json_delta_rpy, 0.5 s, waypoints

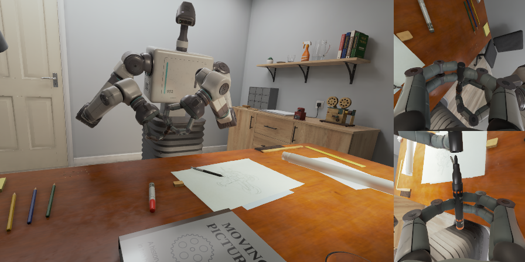R 459 -208 862, 47 54 -70, 19 -83 -52, 9, tips 0 -14 128, 12 11 130, -12 11 130. L 537 -227 911, -5 -74 -67, -48 -57 67, 8, tips 0 15 129, 12 -10 130, -12 -10 130. Camera 1185 -468 1062, -86 46 -22, 46 88 7

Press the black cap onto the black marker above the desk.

{"right": {"grip": 0.00, "thumb": {"thumb_x": 0.0, "thumb_y": 20.1, "thumb_z": -13.1}, "index": {"index_x": 0.0, "index_y": -19.3, "index_z": -12.4}, "middle": {"middle_x": 0.0, "middle_y": -19.7, "middle_z": -12.6}}, "left": {"position": {"x": -15.7, "y": 2.6, "z": -8.6}, "rotation": {"roll": 0.9, "pitch": 0.2, "yaw": -1.5}, "grip": 0.00, "thumb": {"thumb_x": 0.0, "thumb_y": -5.2, "thumb_z": -2.3}, "index": {"index_x": 0.0, "index_y": 5.1, "index_z": -2.6}, "middle": {"middle_x": 0.0, "middle_y": 5.7, "middle_z": -3.0}}}
